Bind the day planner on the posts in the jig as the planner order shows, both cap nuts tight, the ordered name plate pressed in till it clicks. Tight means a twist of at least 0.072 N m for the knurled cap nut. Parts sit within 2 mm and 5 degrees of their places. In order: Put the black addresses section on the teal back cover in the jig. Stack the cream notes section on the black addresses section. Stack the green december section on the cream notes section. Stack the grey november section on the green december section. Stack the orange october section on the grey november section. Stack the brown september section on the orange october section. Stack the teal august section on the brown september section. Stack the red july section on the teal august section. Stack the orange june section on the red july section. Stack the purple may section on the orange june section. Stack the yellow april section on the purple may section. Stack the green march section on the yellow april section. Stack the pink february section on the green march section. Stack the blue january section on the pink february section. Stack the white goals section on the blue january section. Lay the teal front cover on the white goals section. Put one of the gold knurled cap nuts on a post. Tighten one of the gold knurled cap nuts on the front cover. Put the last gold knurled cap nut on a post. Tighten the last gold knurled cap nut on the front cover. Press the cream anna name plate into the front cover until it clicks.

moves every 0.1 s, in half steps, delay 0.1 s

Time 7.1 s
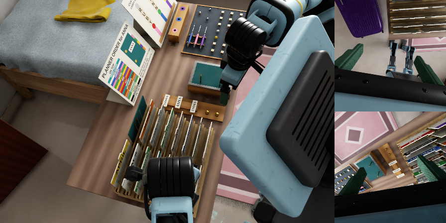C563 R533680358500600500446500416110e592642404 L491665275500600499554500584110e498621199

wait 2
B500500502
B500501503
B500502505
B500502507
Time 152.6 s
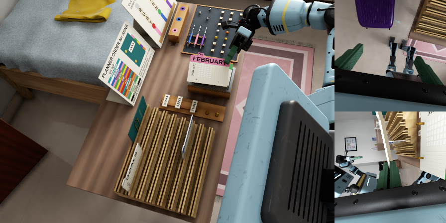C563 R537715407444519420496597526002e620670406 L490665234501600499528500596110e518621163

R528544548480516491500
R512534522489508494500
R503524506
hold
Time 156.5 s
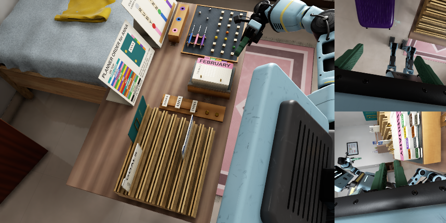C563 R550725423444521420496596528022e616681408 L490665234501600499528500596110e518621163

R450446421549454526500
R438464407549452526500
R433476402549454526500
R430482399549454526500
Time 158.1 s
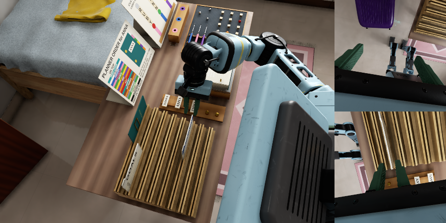C563 R501714355489592463404500528022e570697404 L490665234501600499528500596110e518621163

hold
R500500500
R501502501
R501508501
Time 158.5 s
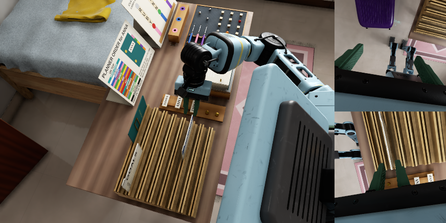C563 R501715355489592462404500528022e570697404 L490665234501600499528500596110e518621163

R500518500
R501532499
R501544499
R503546500
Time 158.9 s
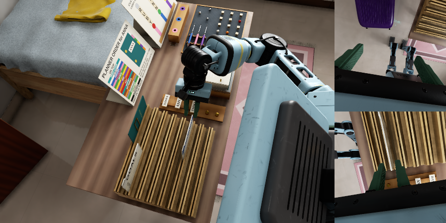C563 R501720355490592462404500528022e571699404 L490665234501600499528500596110e518621163

R500544500
R500534500501502501500
R500522500
R500510500500500500500
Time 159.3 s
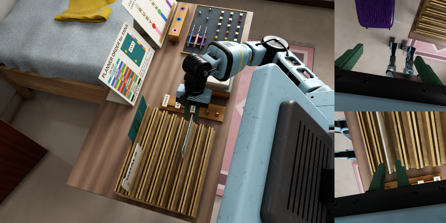C563 R501728355489592463404500528022e574702404 L490665234501600499528500596110e518621163

hold
hold
R500500500500500500478
hold
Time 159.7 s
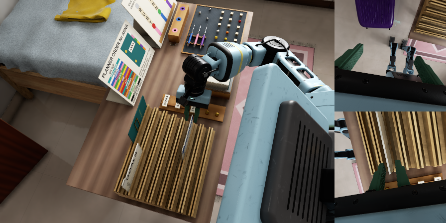C563 R501729355489592463404500528020e574702404 L490665234501600499528500596110e518621163

hold
hold
R500496500
R500484500
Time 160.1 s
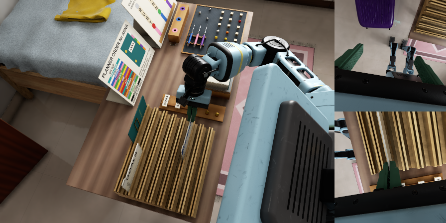C563 R501729355489592463404500528002e574702404 L490665234501600499528500596110e518621163

R500468500
R500446500
R500432500
R500438500
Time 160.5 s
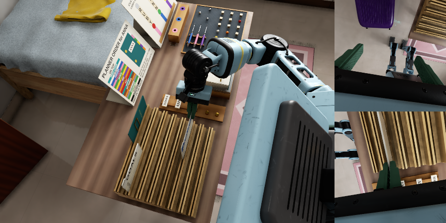C563 R501720355489592463404500528002e572700404 L490665234501600499528500596110e518621163

R500458500
R500480500
R500492500
hold
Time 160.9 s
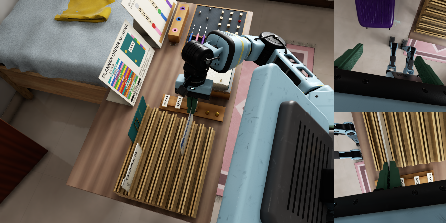C563 R501712355489592463404500528002e569697404 L490665234501600499528500596110e518621163

hold
R503486503496504498500
R508470509489510494500
R519458520478520488500
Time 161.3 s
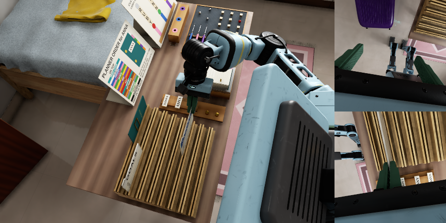C563 R502710356489591461405502530002e569697404 L490665234501600499528500596110e518621163

R530460535467530482500
R542484551457540477500
R550512563451544474500e615486521
R551530570449546474500
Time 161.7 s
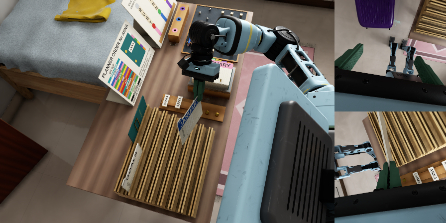C563 R509705364489580441416525549002e580695407 L490665234501600500528500596110e518621163

R551538572449546474500
R553542574450546473500
R553538577453546473500
R553532580453546473500
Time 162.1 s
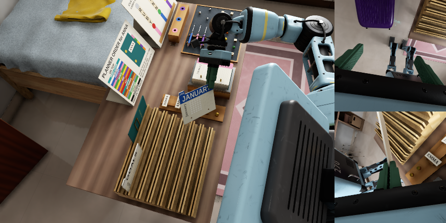C563 R520713380479556420444560557002e605688410 L490665234501600500528500596110e518621163

R552526582451546474500
R552518585451546474500
R555512588451544474500
R555508588451544474500
